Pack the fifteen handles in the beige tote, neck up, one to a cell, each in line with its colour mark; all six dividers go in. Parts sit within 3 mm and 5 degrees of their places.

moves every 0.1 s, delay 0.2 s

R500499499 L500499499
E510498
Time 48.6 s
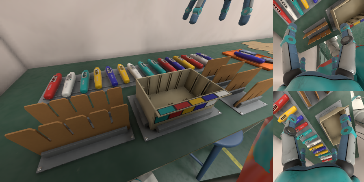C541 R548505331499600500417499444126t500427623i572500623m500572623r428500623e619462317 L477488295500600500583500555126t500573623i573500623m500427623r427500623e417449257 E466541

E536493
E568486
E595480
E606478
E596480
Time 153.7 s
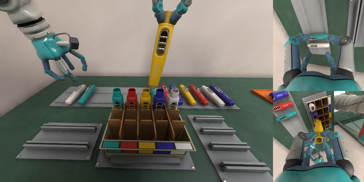C534 R512496305491599488419486443016t500485623i516500623m500515623r486500623e586440293 L440540335509597523556515419065t500539623i539500624m500461623r461500623e389448284 E500534

R488532481507491497500 L486536520485490504500
R496527493 L491524513491493503500
R500515498t500514492i480499489m501482490r519499489 L495511506496496501500
Ri480499489m501482490r519499489
Ri481499489m501483490r519499489
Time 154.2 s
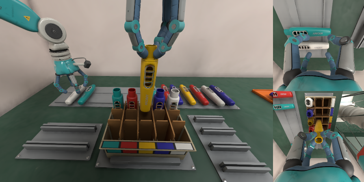C534 R506509296498600499428498431016t500485623i516500623m500515623r486500623e577441295 L433558343501600500568500427065t500539623i539500624m500461623r461500623e398464292 E500534

Ri481499490m501482490r519499489
Ri481499490m501482490r519499489
Ri481499490m501482490r519499489
R500504499i481499490m501482490r519499489 L503501499t500495500i494500500m500505500r505500500
R500512499500500499500i481499490m501482490r519499489 L510507499
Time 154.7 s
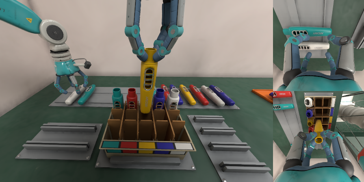C534 R506509296498600499428498431016t500485623i516500623m500515623r486500623e577441295 L432558343501600500569500427065t500539623i539500624m500461623r461500623e398464292 E500534

R500524499i481499490m501482490r519499489 L514515499t500495500m500506500r505500500
R500535500i481499490m501482490r519499489 L513521499t500495500i494500500m500506500r506500500
R500541499501500500500i481499490m502482490r519499489e494521506 L510522499t500495500i494500500m500506500r506500500
R500542499i481498490m502482490r519498489e492520505 L505520499t500495500i494500500m500506500r506500500
R500537499i481498490m502482490r519498489 L501513499t500495500i494500500m500506500r506500500
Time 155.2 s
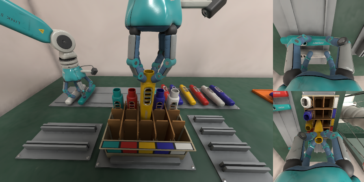C534 R506522296499600498428498431016t500485623i516500623m500515623r486500623e576447297 L438566343501600500569500427051t500532623i532500624m500468624r468500623e402469294 E500534

R500528499i481498490m502482490r519498489 L499505499t500495500i494500500m500506500r506500500
R501516499i481498490m502482490r519498489 Lt500495500i499500500m500501500r506500500
R501506499i481498490m502482490r519498489 Lt500495500i499500499m500500499r503500500
R500500499t500513493i481498490m502482490r519498489 Lt500494498i488500496m500512496r509500497
Rt500515492i479498488m502480488r521498487 Lt500489495i477500491m500522491r518500492
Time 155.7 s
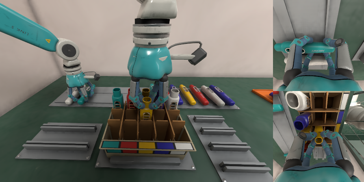C534 R506538296499600499427498431016t500485623i516500623m500515623r486500623e573457299 L439571343501600501569500427041t500526624i529500624m500471624r474500624e405474295 E500534

Rt500517490i476498486m502478486r523498485 Lt500483491i471500486m500529486r526500486
Ri475498486m502477486r524498485 Lt500484492i473500487m500527487r524500487
Ri475498486m502477486r524498485 Lt500485493r523500488
Ri476498485m502477486r524498484 Li475500488m500525488
Rt500513493i481499490m502482490r519499489
Rt500505498i493499497m501494497r507499497
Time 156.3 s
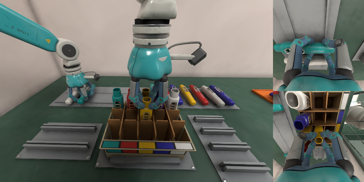C534 R506538296499600499427498431016t500485623i516500623m500515623r486500623e573457299 L439571343501600500569500427036t500523622i526500623m500474623r477500622e405474295 E500534

R500501499t500499500i501500500m500501500r499500500
Rt500498500i502500500m500502500r498500500
Rt500497500i503500500m500503500r497500500 L500497499
R501498499t500496500i504500500m500504500r496500500 L502488499501500500500
R501493499t500490500i511500500m500511500r487500500 L505476498502502499500
R503478502498501501500t500492500m500509500r489500500 L519467493507508497500
R509464506493502502500i506500500r492500500e508494498 L534463487512514494500e494464496
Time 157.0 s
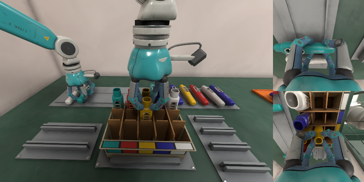C534 R506538296499600499427498431025t500481623i520500623m500519623r482500623e573457299 L439567343501600501568500427036t500523622i526500623m500474623r477500622e404472295 E500534

R523460517483507505500r497500500e537493494 L545462484516518492500
R535461529474513509500m500501500 L550464484519521491500i474499487m501525488r523499489
R536463536471517509500 L551466483519522491500i474499487m501525488r522499489
R529466538472519507500 L551465483519522490500i475499487m501525488r522499489
R517470540476523507500 L550465482519522490500i475499487m501525488r523499489
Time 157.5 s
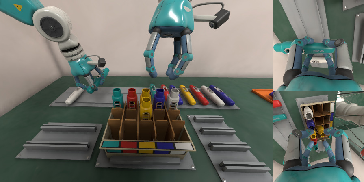C534 R518518308485593467418470451039t500474623i527500623m500527623r473500623e590456296 L463547335521594528541518410036t500523622i525500623m500474623r477500622e401452292 E500534

R506473542481528506500 L549465482519522491500i475499488m501525488r523499489
R494477545486531505500e484505505 L548467484518521491500i475498488m501525488r523498489
R485481545489531505500e479504505 L545469485517519491500i475498488m501525488r523498489
R483485537492526505500e480504505 L535475488514515493500i475498488m501525488r523498489
R487490526494518504500 L524483492509510496500i475498488m501525488r523498489
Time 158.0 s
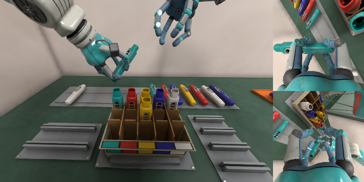C534 R520505329456576452412452503039t500474623i527500623m500527623r473500623e588460297 L488530327548577542512542410036t500523622i525500623m500474623r477500622e401451292 E500534

R493494513498509502500 L513490495505505498500i475498488m501525488r523498489
R497497503500503501500 Li475498488m501525488r523498489
Li475498488m501525488r523498489
R501499499 Li475498488m501525488r523498489
Li475498488m501525488r523498489
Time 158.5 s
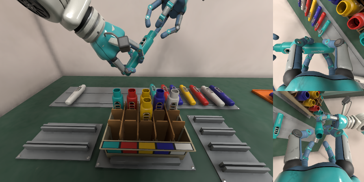C534 R515501339442570458418449526039t500474623i527500623m500527623r473500623e581462299 L497524324557569544503552415036t500523622i525500623m500474623r477500622e403454293 E500534

R499500498t500505500i495500500m500495500r505500500 Li475498488m501525489r523498489
R494503496 Li475498488m501525489r523498489
R491505494501501500500t500505500i495500500r505500500 Li475498488m501525488r523498489
R491507494t500506500i495500500m500495500r505500500e503509500 Li475498488m501525488r523498489e500501500
R494506495t500505500i495500500m500495500r505500500e502509500 Li475498488m501525488r523498489
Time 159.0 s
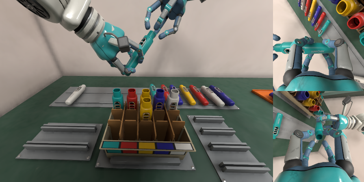C534 R513503338442570458418449526032t500478623i524500623m500523623r477500623e581462299 L497524325557569544503552414036t500523622i525500623m500474623r477500622e403454293 E500534

Rt500505500i495500500m500495500r505500500e501507500 Li475498488m501525489r523498489
Rt500505500i495500500m500495500r506500500 Li475497488m501525489r523497489
Rt500505500i495500500m500495500r506500500 Li475497488m501525488r523497489
Rt500502500i495500500m500499500r506500500 Li475497488m501525488r523497489
Rt500503498i496500498m500496498r504500498 Li475497488m501525488r523497489
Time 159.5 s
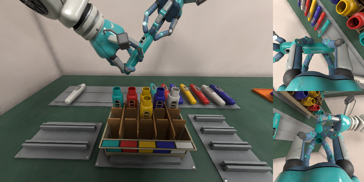C534 R511504337442571459418449527019t500485624i517500623m500518624r483500624e582465299 L497523325557569544504552414036t500523622i525500623m500474623r477500622e402453293 E500534

Rt500510495i487500493m500486493r513500493 Li475497488m501525489r523497489
Rt500516491i479500487m500478487r521500487 Lt500491496i484498494m501516494r514498494
R500498499t500518489i476500485m500475485r524500484 L501499499t500498499i497500499m500503499r503500499
Rt500517490 L501498500t500501500i501500500m500499500r499500500
Rr523500485 Lt500502500i502500500m500498500r498500500
Rr523500486 L498496498t500503500i503500500m500497500r497500500
L493491494t500506500i505500500m500495500r494500500
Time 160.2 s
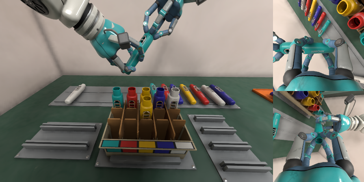C534 R511504337442571459418449527015t500487623i515500623m500516623r486500623e582464299 L497523325557569544504552414040t500525623i527500623m500472623r475500623e403453293 E500534

R504497498501498499500 L484489492499498501500t500514500i512500499m500488499r486500500
R514493494504495498500 L468495495496491503500t500511500i511500499m500489499r489500500
R523488489509490496500 L456505501492484506500i507500500m500494500e483487489
R528483481514483492500 L450517509490478508500i502500500e488490492
R517481472518479490500 L447526515489475509500
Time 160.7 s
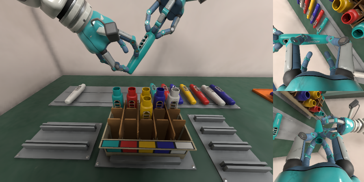C534 R515502336446574459416449520015t500487623i515500623m500516623r486500623e587461297 L487521323551573546510548413063t500538623i538500623m500461623r463500623e395448288 E500534

R489483464519477489500 L445530517488474509500m500501500
R464484459519476489500 L444528518487475508500
R450486456519476489500e465470501 L443528517485478506500
R445487455519477490500e454467499 L444528516483481504500
R444489454519477490500 L444528516481484503500
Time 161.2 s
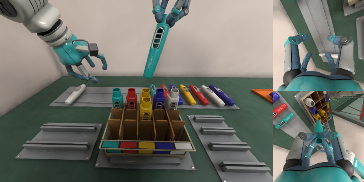C534 R515496320473592470410465474015t500487623i515500623m500516623r486500623e588450295 L460535331520587544540534415065t500539623i539500623m500461623r461500623e392450286 E500534

R450499458517480491500 L445528517480487503500
R462522469513485493500 L446527517480488503500
R477539481508490496500 L453523514482490503500
R491539491e485514503 L465517511486492503500
R499527497 L478510507492495502500
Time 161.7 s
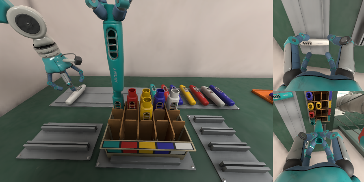C534 R489497299497600496425495434015t500487623i515500623m500516623r486500623e562438294 L429552340504599515563509423064t500539623i539500623m500461623r461500623e389458287 E500534

R501512499 L490504502497498501500
hold
hold
hold
hold
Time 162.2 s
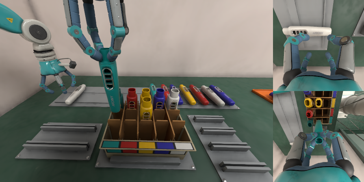C534 R486510297498600499427498431015t500487623i515500623m500516623r486500623e558443295 L418558343501600500569500427064t500539623i539500623m500461623r461500623e391465288 E500534

hold
L501497499
hold
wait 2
R500508499500501500500 L506504499t500496500i495500500m500505500r505500500
R500518499500502501500 L513511499
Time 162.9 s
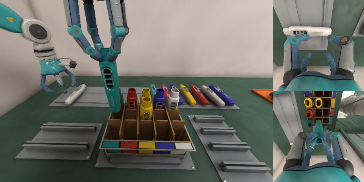C534 R486510297498600498427498431015t500487623i515500623m500516623r486500623e558443295 L418557343500600501569500427064t500539623i539500623m500461623r461500623e391464288 E500534

R500530499 L515519499t500496500i495500500m500505500
R500538499 L513523500t500496500i495500500m500505500r505500500
R500542499e494522504 L508523499t500496500i495500500m500505500r505500500
R500541499 L503517499t500496500i495500500m500505500r505500500
R501533499 L500509499t500496500i495500500m500505500r505500500
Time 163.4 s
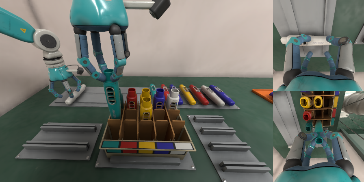C534 R486522297497600498426497433015t500487623i515500623m500516623r486500623e557450297 L424565343500600500569500427055t500534623i534500623m500466623r466500623e395470291 E500534

R501523499 L500502499t500496500i495500500m500505500r505500500
R500511499 Lt500496500i499500500m500499500r505500500
Lt500496500i501500500m500499500r505500500
Lt500496501r505500500
Lt500499500i494500499m500505499r504500499
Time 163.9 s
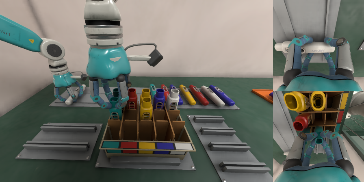C534 R486538297497600498426497433015t500487623i515500622m500516623r486500623e555459298 L425571343501600501569500427044t500528623i529500623m500471623r473500623e397474291 E500534

Lt500492497i484500495m500515495r513500495
Lt500486493i476500490m500523490r522500489
Rt500512493i482500490m501482490r518500490 L500497499t500484492i476500489m500524489r524500488
Rt500504498i494500497m500493497r506500497 L501491499m500522490
R501501499t500499500i501500500m500501500r499500500 L502483499r522500489
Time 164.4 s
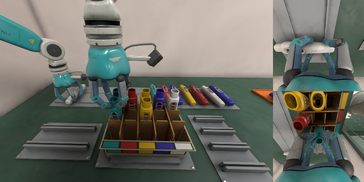C534 R486538297497600498426497433016t500487623i515500622m500516623r486500623e555459298 L425570343501600501569500427037t500524622i526500622m500474622r477500622e397474291 E500534

Rt500498500i502500500m500502500r498500500 L510476497503503498500t500486494
Rt500497500i503500500m500503500r497500500 L520471494506507497500
R500498499t500496500i504500500m500504500r496500500e500502500 L531472491509511496500e496472497
R501494499t500489500i511500500m500511500r488500500e498495499 L539474489512513495500
R502480502498500500500m500508500 L543476488513514494500
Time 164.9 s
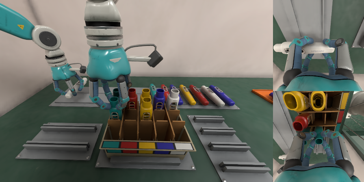C534 R486539297497600498426497433023t500483623i518500623m500519623r483500623e555460298 L433559341505599509562504421037t500524622i526500622m500474622r477500622e394463290 E500534

R506466507494502501500i506500500m500505500r493500500 L542476487512515493500
R515462522485506504500t500498500 L543474488513515493500e503482499
R526467536476511506500 L543476488513515493500e504485500
R531470543473515506500 L543477489513515493500
R530472542474517506500 L542478488513514494500
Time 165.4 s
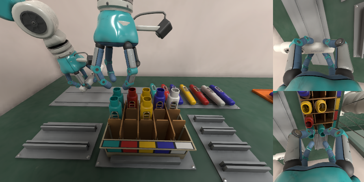C534 R491525303493598483422484439039t500473623i527500623m500526623r473500623e562456299 L454547336520594527542517411037t500524622i526500622m500474622r477500622e394455289 E500534

R529472540478523506500 L542476487513514494500i478501490m499521491r522501489
R530472540481528506500 L542476488513515493500i478501490m499521491r522501489
R530472540485532507500 L542476488513515493500i478501490m499521491r522501489
R528474538488533508500 L541477488512514494500i478502490m499521491r522501489
R523479530491527507500 L538478489511513494500i478502490m499521491r522502489
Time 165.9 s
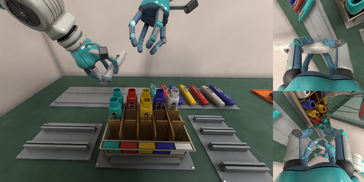C534 R507510326466581452411456489039t500473623i527500623m500526623r473500623e573463300 L478535330541582540519535408037t500524622i526500622m500474622r477500622e396453290 E500534

R517485520493518505500e512498499 L534481491510512495500i478502490m498521491r522502489
R508492510496509502500 L524485493508509496500i478502490m498521491r522502489
L517489494505506497500i478502490m498521491r522502489e506502503
R499498499 L509494497i478502490m498521491r522502489e504500502
Li478502490m498521491r522502489e502500501
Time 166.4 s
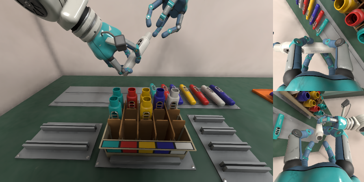C534 R515501339443570458418450527039t500473623i527500623m500526623r473500623e582463299 L497524325557570543504551414037t500524622i526500622m500474622r477500622e401456292 E500534

L499499499501500500500i478502490m498521491r522502489
L499499499i478502490m498521491r522502489
Li478502490m498521491r522502489
Li478503490m498521491r522502489
Li478503490m498521491r522503489
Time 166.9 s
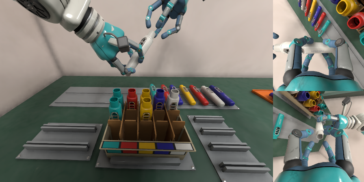C534 R515502339443571458418450527039t500473623i527500623m500526623r473500623e581463299 L497524325558569544503552414037t500524622i526500622m500474622r477500622e401457293 E500534

R497500498t500505500i496500500m500496500r504500500 Li478503490m498521491r522503489
R493502497 Li478503490m497521491r522503489
R490504495500500499500t500505500m500496500r504500500 L500498499i478503490m497521491r522503489
R491506494t500505500i496500500m500495500r504500500 Li478503490m497521491r522503489
R494506495t500505500r504500500 Lt500485493i478503490m497521491r522503489
Rt500505500i496500500m500495500r504500500 Li478503490m497521491r522503489
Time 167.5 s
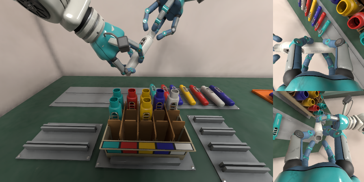C534 R512503338444571458417450527030t500479623i523500623m500523623r477500623e580464299 L497524325558569544503552414037t500524622i526500622m500474622r477500622e401457293 E500534

Rt500505500i496500500m500495500r504500500 Li478503490m497521491r522503489
Rt500505500m500495500r504500500 Li478503490m497521491r522503489
Rt500500499i496500500m500495500r504500500 Li478503491m497521492r522503489
Rt500500499i496500500m500500499r505500500 Li479503491m497521492r522503489
Ri496500500m500500499r505500500 Li479503491m497521492r522503489
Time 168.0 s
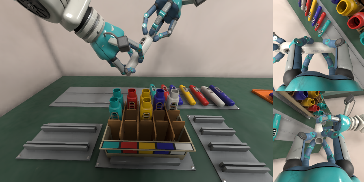C534 R511505337444571458417450527019t500485624i518500623m500517624r482500623e580465299 L497524325558569544504552414037t500524622i526500622m500474622r477500622e401457293 E500534

Ri499500500m500498499r501500500 Lt500492497i489502496m498511496r512502495
R501498499t500507497i491500495m500488495r509500495 L501498500t500500501i499500500m500500499r501500500
Rt500513493i482500490m500479490r518500489 Lt500502500i501500500m500499500r499500500
Rt500517491i477500486m500475486r523500485 Lt500502500i502500500m500498500r498500500
L498497498t500503499i503500500m500497500r497500500
Rm500477486 L496493495t500507500i507500500m500493500r490500500
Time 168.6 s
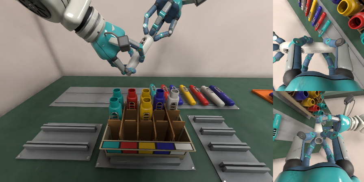C534 R511505337444571458417450527016t500485622i516500622m500515623r486500622e580465299 L498524325558569544503552414041t500526623i528500623m500472622r475500623e401457293 E500534

R504497498502498499500 L489487491500499500500t500509500i508500500m500491500r489500500
R513493495506494497500 L479479486499497501500t500506501i506500500m500494500r492500500
R522488489510488495500 L469479485495492503500i502500500m500498500
R531484483515482493500 L461489488489484505500e484472483
R531482475518478491500 L457497492485478507500
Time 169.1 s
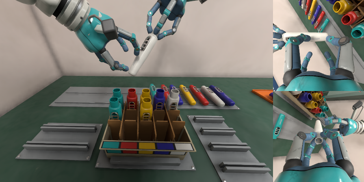C534 R515503336448575459415452519016t500486622i515500622m500515623r486500622e583463298 L491518321556570545506550414058t500535623i536500623m500464623r465500623e397452289 E500534

R524482465519476489500 L458497494483477508500
R512481456520475489500e523468485 L459494494482477508500
R501481450521475490500e516467485 L460490495482478508500
R496483446520476490500e508470487 L461486494481479508500
R494485444520476489500e500471489 L462482493480481508500
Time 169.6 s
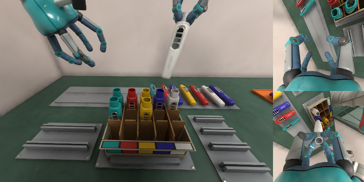C534 R528495319479594474411471465016t500486622i515500622m500515623r486500622e597449292 L467516317527588538537527411058t500535623i536500623m500464623r464500623e389439281 E500534

R495503453516480491500e497482494 L464480493480482508500
R497533470510487495500e496503503 L465480493480483508500
R499548486504493498500e496518509 L471483494483486506500
R500541495 L480487496488490505500
R500525498 L487492497493494503500
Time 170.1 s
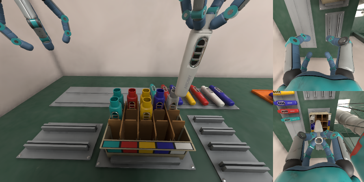C534 R526504296498600499427498432016t500486622i515500622m500515623r486500622e598441289 L445506313504600506565502424058t500535623i536500623m500464623r464500623e385431273 E500534

R500509499 L494495498497497502500
R500501499 L499498499
L501499499500500500500
hold
R500503499500501499500 L500499499
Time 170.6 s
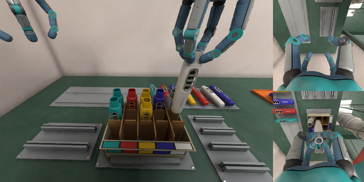C534 R526510296498600499427498431016t500486622i515500622m500515623r486500622e598445291 L442504313500600500569500428058t500535623i536500623m500464623r464500623e385431272 E500534

R500512498499502499500
R500523499
R500534500
R500540499
R500542498e494522506
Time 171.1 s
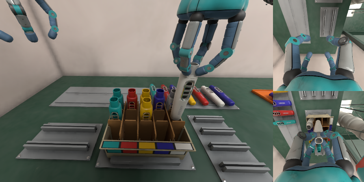C534 R526521296499600498426497433016t500486622i515500622m500515623r486500622e597451293 L442504313501600500569499428058t500535623i536500623m500464623r464500623e385431272 E500534

R500537499
R500527499
R500516499500500500500
R500506499
hold
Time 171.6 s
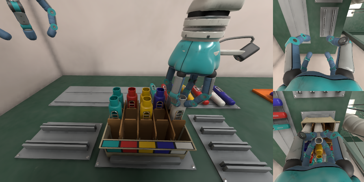C534 R526537295499600497426497433016t500486622i515500622m500515623r486500622e595460295 L442503313501600500569499428058t500535623i536500623m500464623r464500623e385430272 E500534

hold
R501501499t500512494i483500491m500483491r517500491
Rt500504498i494500497m500494497r506500497
Rt500499500i501500500m500501500r499500500
Rt500498500i502500500m500502500r498500500
Rt500497500i503500500m500503500r497500500
R500497499t500496500i504500500m500504500r496500500
R500486500t500488500i512500500m500514500r486500500
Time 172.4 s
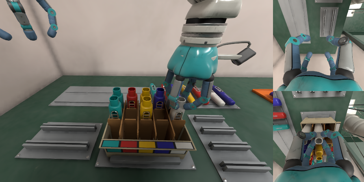C534 R526538296498600497426497433020t500483623i518500622m500517623r484500622e595460295 L442503313501600500569499428058t500535623i536500623m500464623r464500623e385430272 E500534

R499475505t500480500i520500500m500521500r477500500
R495477524501499500500r481500500
R491485545502498500500i511500500r488500500
R489500556502498499500t500496500m500505500
R488514558502497500500e474513509
